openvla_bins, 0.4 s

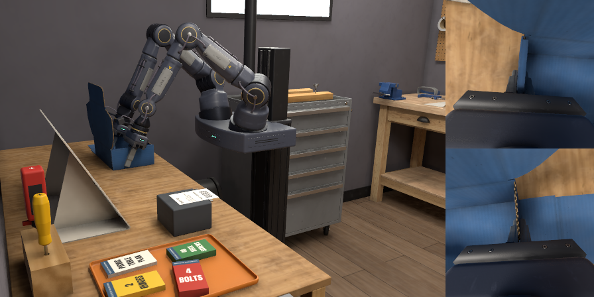R -490 3 1784, -41 91 2, -49 -24 84, 2. L -366 55 1582, -36 93 3, -52 -23 83, 9. Base. Camera 494, 1 -96 -26

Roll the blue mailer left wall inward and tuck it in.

128 128 128 128 129 128 71 128 128 128 128 128 128 0 128 128 128
